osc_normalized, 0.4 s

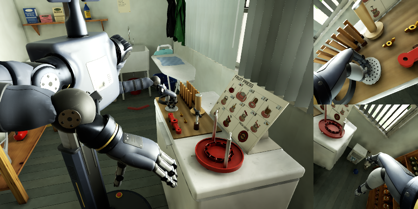R 430 -311 326, 0 0 -100, 87 50 0, 96, tips 15 -12 123, 21 106 124, 4 106 125, -13 107 122, -28 104 102. L 230 550 32, 0 0 -100, -85 -52 -1, 5, tips 15 -35 124, 24 -54 125, 6 -56 125, -10 -40 63, -21 -39 57. Base. Camera 579 -576 667, -33 82 -46, 93 35 -5

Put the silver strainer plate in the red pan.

[0.000, 0.000, 0.000, 0.000, 0.000, 0.000, -1.00, 0.000, 0.000, 0.000, 0.000, 0.000, 0.000, 0.000, 0.000, 0.000, 0.000, 0.000, 0.000, 0.000, 0.000, 0.000, 0.059, -0.110, 0.186, 0.000, -0.002, -0.013, 1.00, 0.000, 0.000, 0.000, 0.000, 0.000, 0.000, 0.000, 0.000, 0.000, 0.001, 0.001, -0.021, 0.001, -0.002, -0.018, 0.000, 0.000, 0.000]
